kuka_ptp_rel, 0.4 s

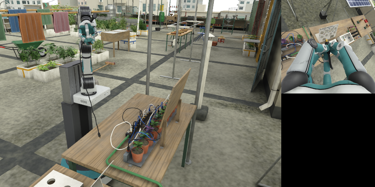R joints 49 8 44 0 74 115, 448 -438 766, 53 -60 -59, -84 -42 -34, 7, tips 0 -7 138, 9 -2 144, 8 9 144, -12 8 142, -10 -5 146. Torso joints 646. Base. Camera 1231 -1438 983, -37 84 -40, 91 42 3

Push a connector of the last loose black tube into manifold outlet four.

PTP_REL {A1 0.01, A2 0.04, A3 -0.11, A4 0.01, A5 0.07, A6 -0.01}
GRIP(30.9)
SET_torso({t1 -35.0})
